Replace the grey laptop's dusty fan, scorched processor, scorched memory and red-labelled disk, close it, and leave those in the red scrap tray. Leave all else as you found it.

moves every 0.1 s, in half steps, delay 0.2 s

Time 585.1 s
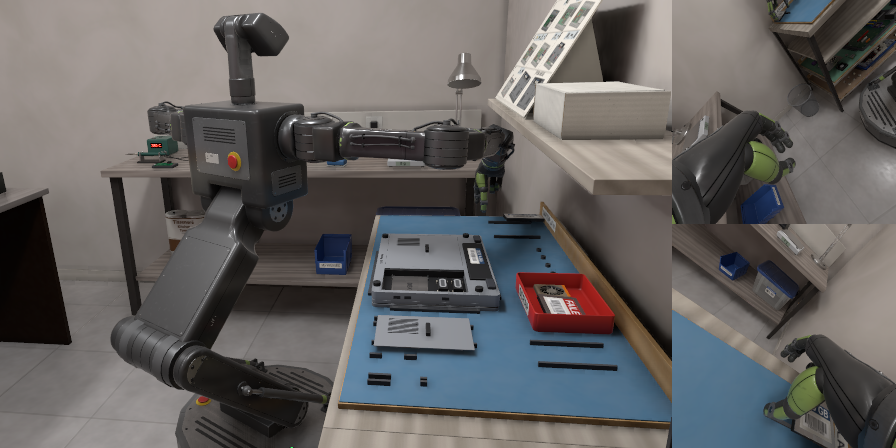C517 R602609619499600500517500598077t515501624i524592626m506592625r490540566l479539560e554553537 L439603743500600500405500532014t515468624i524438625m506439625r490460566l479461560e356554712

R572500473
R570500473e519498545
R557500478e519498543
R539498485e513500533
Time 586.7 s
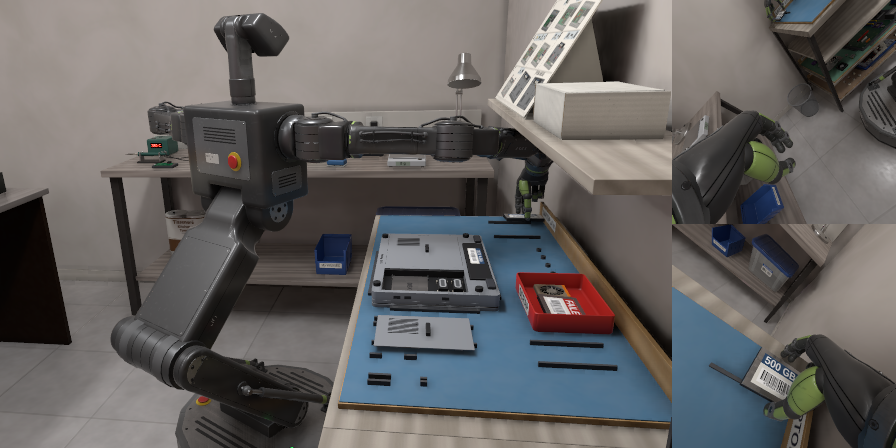C517 R627615611499599490518510598077t515501624i524592626m506592625r490540566l479539560e561554556 L439603743500600500405500533014t515468624i524438625m506439625r490460566l479461560e356554712

R498498498
hold
Rt500505500i500501500m500495500
hold
Rt500505500m500495500
Rt500505500m500495500
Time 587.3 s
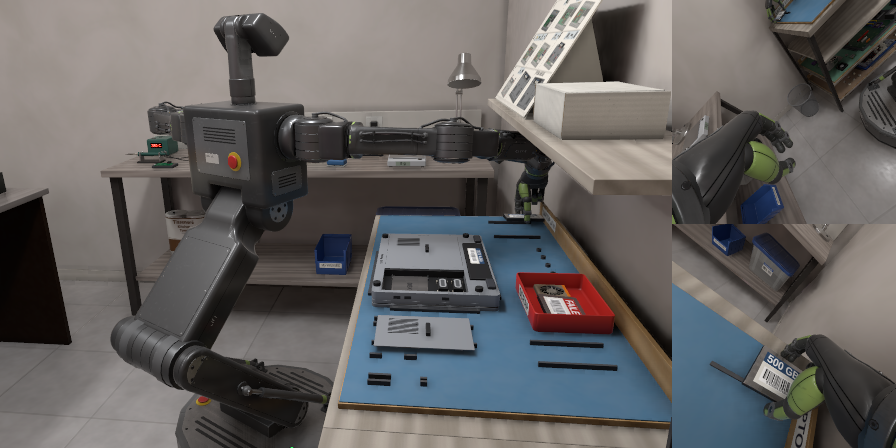C517 R627616611499599490518510598074t515503624i524593626m506591625r490540566l479539560e562555556 L439603743500600500405500532014t515468624i524438625m506439625r490460566l479461560e356554712

Rm500495500
Rt499500500
Rt500506500i500497500m500496500
Rt501520498i499490500m500490499r500500497l500500498
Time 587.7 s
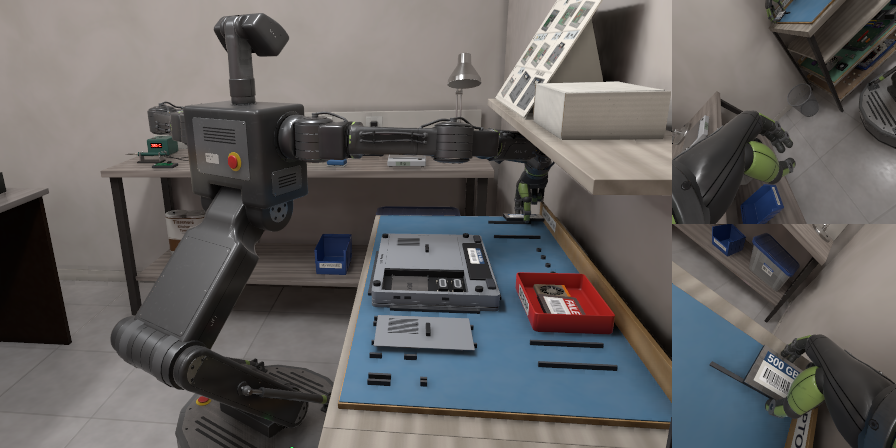C517 R627616611499599490518510598070t515507624i524593626m506590625r490540566l479539560e561555556 L439603743500600500405500532014t515468624i524438625m506439625r490460566l479461560e355554712

Rt502534494i499484500m500483497l501500497
Rt502535493i499483500m500480497r500500497
Rt502536492i499481499m500477496r500500497l501501497
Rr500500497
Rr500500497l500500498
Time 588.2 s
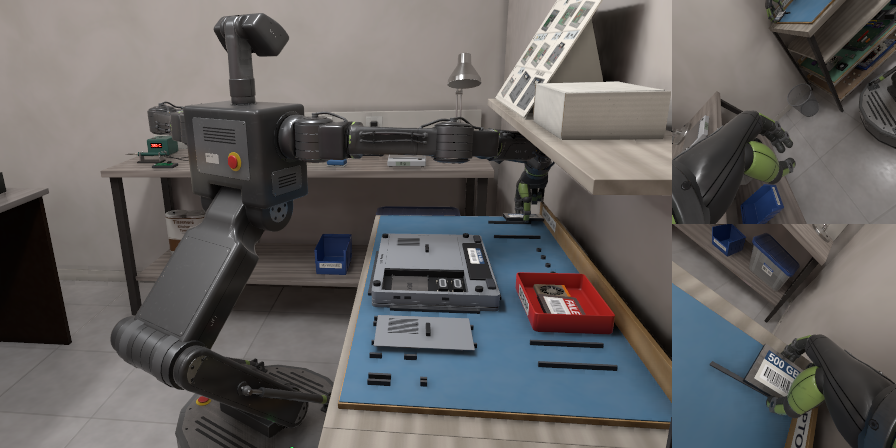C517 R627616611499599490518510598064t516511624i524590626m506590625r490540563l479539557e561555556 L439603743500600500405500532014t515468624i524438625m506439625r490460566l479461560e355554712

Rr500500497l500500498
hold
R498498498m499477496r500501497l500501498
R492488499500500500500
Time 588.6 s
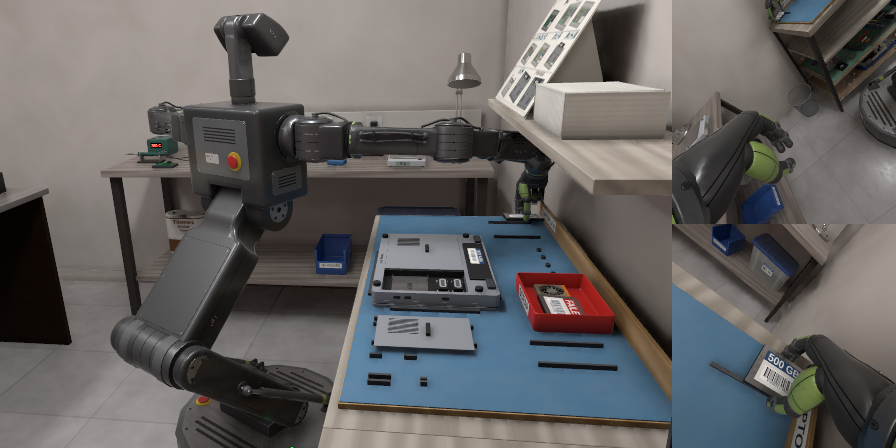C517 R627616611499599490518510598064t516511625i524590625m507589625r491540560l479540554e561555556 L439603743500600500405500532014t515468624i524438625m506439625r490460566l479461560e355554712

R482478497504500500500
R462472497512502501500r499501499l500501499
R442472498518502501500
R424474502516504501500
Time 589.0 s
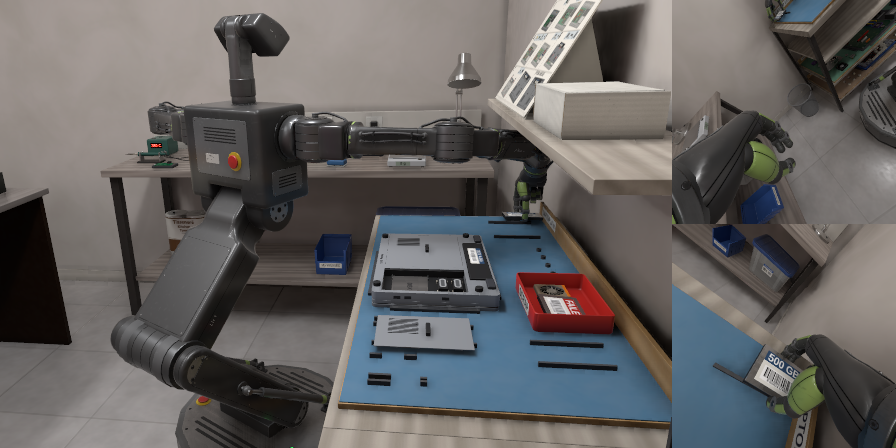C517 R625614611499600491518509598064t516510625i524589625m506589625r491541557l479541552e561554553 L439603743500600500405500533014t515468624i524438625m506439625r490460566l479461560e355554712

R410478507512508501500r500501499l500501499
R399478512506512500500
R393478512502512500500
R391478514500512500500
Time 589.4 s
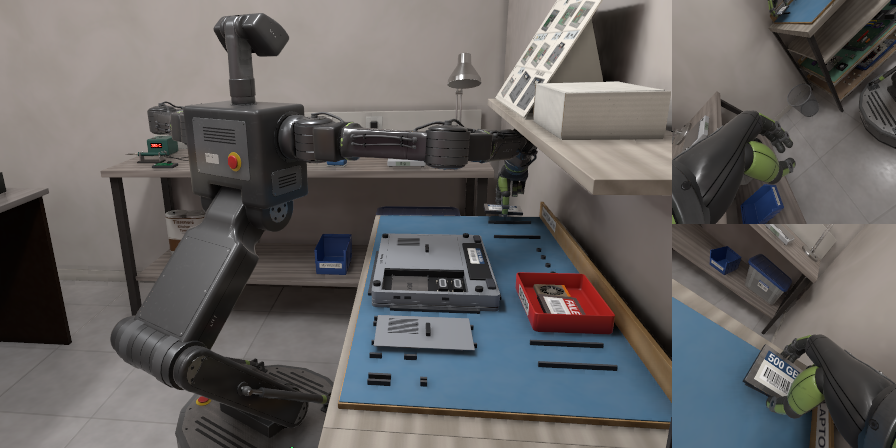C517 R607609612499600503523498597064t516510625i524589625m506589625r490542556l478542551e551554532 L439602743500600500405500532014t515468624i524438625m506439625r490460566l479461560e356554712

R395480514500514502500
R417482510500514502500
R442488506500510502500
R470494504
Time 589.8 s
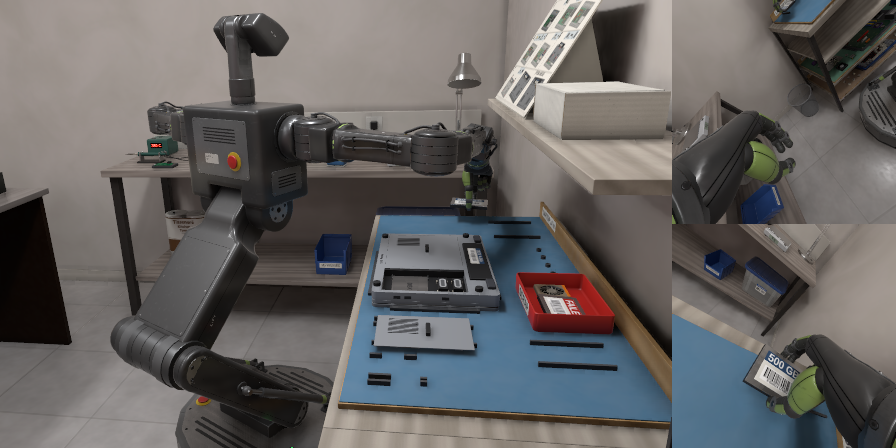C517 R587605615500600503532497595064t516510625i524589625m506589625r490542556l478542551e545554524 L439603743500600500405500532014t515468624i524438625m506439625r490460566l479461560e356554712

hold
hold
R500498500
hold
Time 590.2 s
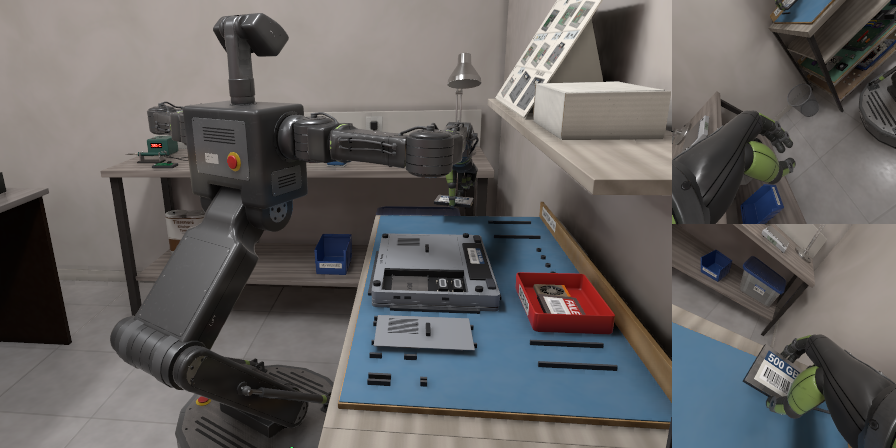C517 R579604616499600503536497593064t516510625i524589625m506589625r490542556l478542551e543554522 L439603743500600500405500533014t515468624i524438625m506439625r490460566l479461560e356554712

B500500495
B500499487
B499498477
Rt501537492m500478496r500501500 B499498468
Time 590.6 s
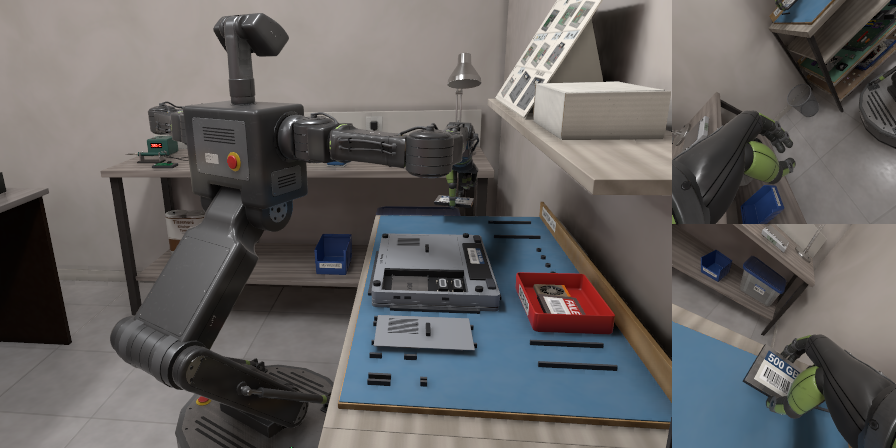C517 R579604613499600503538497593064t516510625i524589625m506589625r490542556l478542551e542554520 L441603743500600500406501534014t515468624i524438625m506439625r490460566l479461560e358554713

B499498460
B499497452
B498496445
B498496438
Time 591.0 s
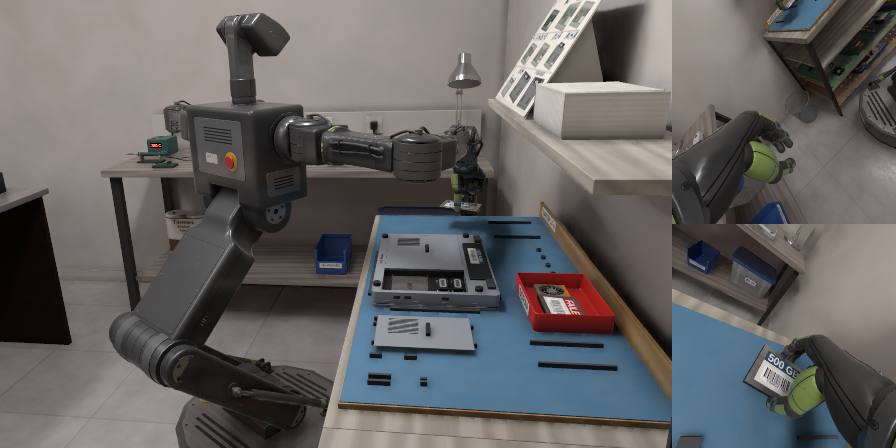C517 R580604595500600503548497588064t515510625i524589625m506589625r490543556l478542551e531554507 L458603740500600500411500545014t515468624i524438625m506439625r490460566l479461560e372554720

B498496432
B498496428
B498496425
B497495422
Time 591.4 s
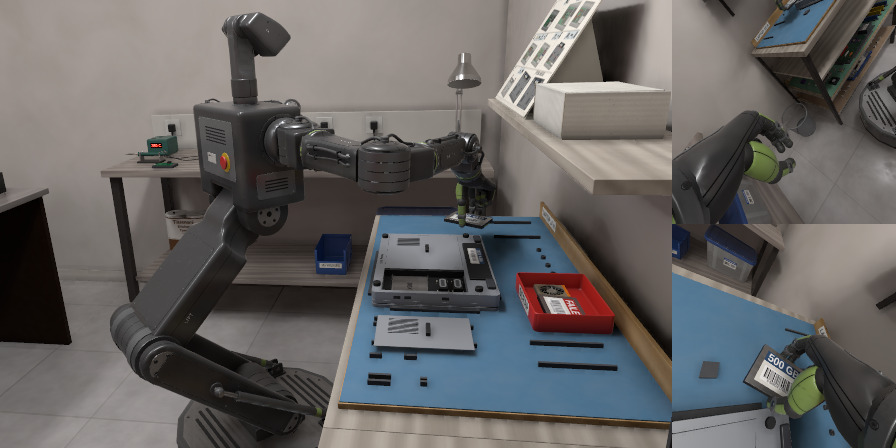C517 R577604568500600503563497578064t515510625i524589625m506589625r490543556l478542551e517554493 L483603732500600500420500560014t515468624i524438625m506439625r490460566l479461560e390554727

B497495420
B498495420
B498495420
B498495423
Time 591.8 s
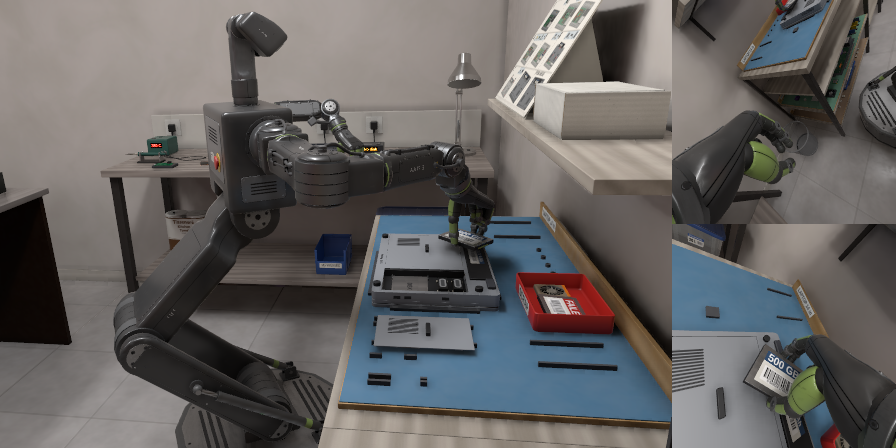C517 R566604533501600503580497560064t515510625i524589625m506589625r490543556l478542551e489554475 L513603715500600500437500577014t515468624i524438625m506439625r490460566l479461560e422554732

B498496426
B498496430
B497496435
B498497441
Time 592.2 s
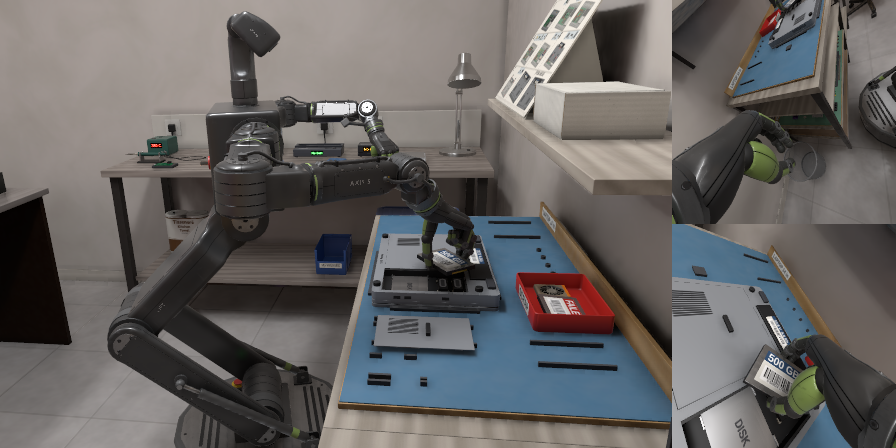C517 R544604499502600503593497538064t515510625i524589625m506589625r490543556l478542551e451554462 L541603689500600500459500591014t515468624i524438625m506439625r490460566l479461560e461554728

B499497448
B499497455
B499498463
B499498472
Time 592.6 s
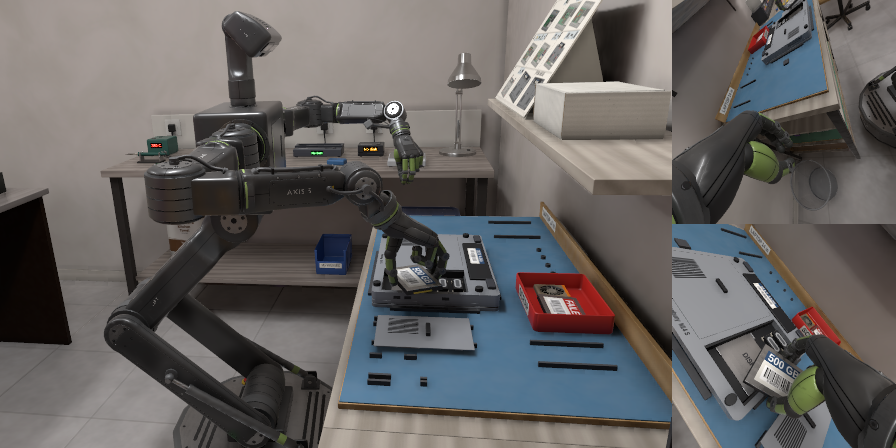C517 R528604483502600503597497523064t515510625i524589625m506589625r490543556l478542551e433554460 L553602671500600500473500596014t515468624i524438625m506439625r490460566l479461560e478554723

B499499482
B500499491
hold
hold
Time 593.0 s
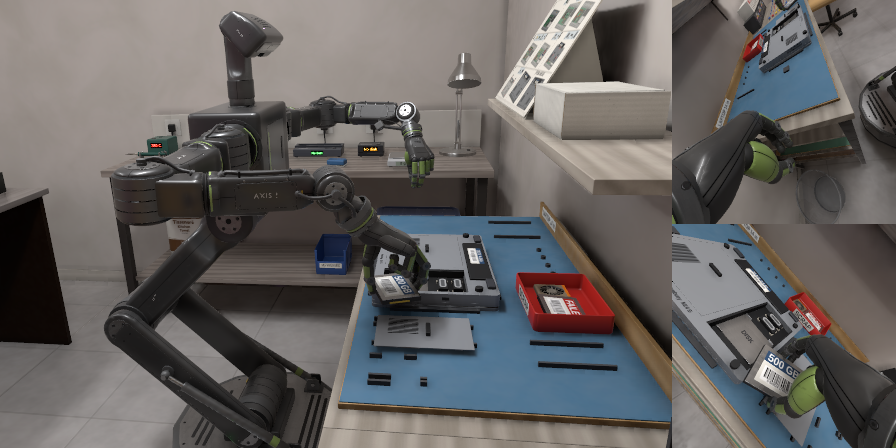C517 R518604476502600503599497516064t515510625i524589625m506589625r490543556l478542551e419554460 L558602661500600500481500598014t515468624i524438625m506439625r490460566l479461560e489554717

hold
hold
R500498504
R507496519500508500500
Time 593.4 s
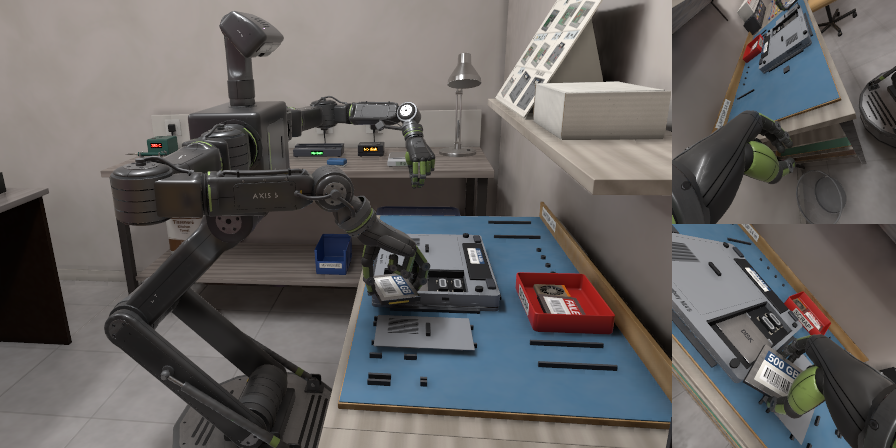C517 R519604476502600502599497516064t515510625i524589625m506589625r490543556l478542551e420554460 L558603661500600500481500598014t515468624i524438625m506439625r490460566l479461560e489554717

R517496541498516498500
R531498566496524498500
R538498583496530500500
R538498583498532498500
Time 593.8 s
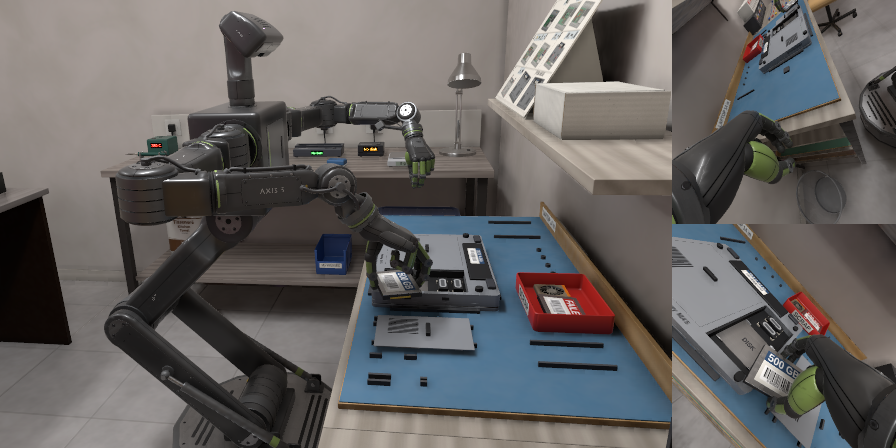C517 R522604482503600501600497508064t515510625i524589625m506589625r490543556l478542551e422554460 L558602661500600500481500598014t515468624i524438625m506439625r490460566l479461560e489554717

R533502570498528496500
R521516545498518498500
R508526523500510500500
R501520508
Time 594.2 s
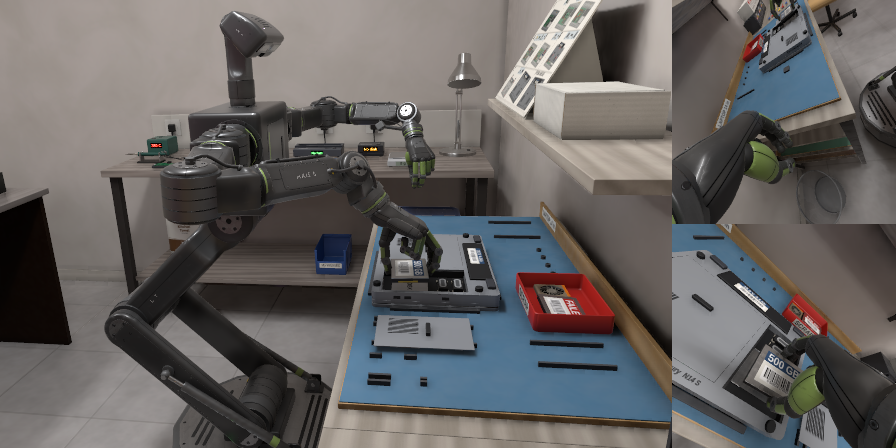C517 R530606499504600498599496486064t515510625i524589625m506589625r490543556l478542551e442554458 L558603661500600500481500598014t515468624i524438625m506439625r490460566l479461560e489554717

hold
R498498498
hold
hold
